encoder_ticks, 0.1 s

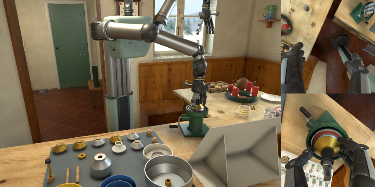R joints 91 -14 -122 51 -64 19 57, 591 82 168, 2 1 -100, -21 98 0, 69, tips 0 -46 145, 23 33 147, 0 40 147, -23 33 147. L joints 9 141 6 115 -78 52 -150, 364 430 566, 0 0 -100, 0 -100 0, 126, tips 0 76 145, 23 -74 147, 0 -74 147, -23 -74 147. Torso joints 922. Base. Camera 1231 -857 607, -74 60 -31, 63 77 -2
3084,1889,665,2629,1323,2265,2700,69,0,-46,145,23,33,147,0,40,147,-23,33,147,2150,3648,2117,3358,1158,2636,336,126,0,76,145,23,-74,147,0,-74,147,-23,-74,147,922,0,0,2048

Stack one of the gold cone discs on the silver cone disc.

3083,1887,664,2626,1323,2265,2699,54,0,-42,145,23,30,147,0,38,147,-23,30,146,2150,3648,2117,3358,1158,2636,336,126,0,76,145,23,-74,147,0,-74,147,-23,-74,147,922,0,0,2048
